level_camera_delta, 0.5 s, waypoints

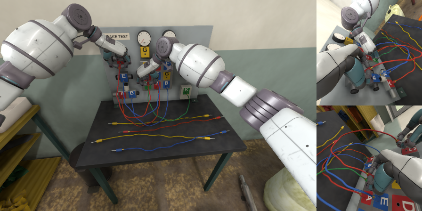R -60 364 664, 5 93 37, -100 7 -5, 0, tips 23 43 133, 27 70 136, 9 56 79. L -199 253 648, -6 93 37, -99 0 -15, 0, tips 24 -43 133, 27 -71 136, 9 -56 79. Base. Head -3 38. Camera 557, 0 62 79, 100 0 0

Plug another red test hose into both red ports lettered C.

R499498507500499500499t501505498i501494497m500500500 L501497506499500500500t501496498i501505497m500501500 B500500500
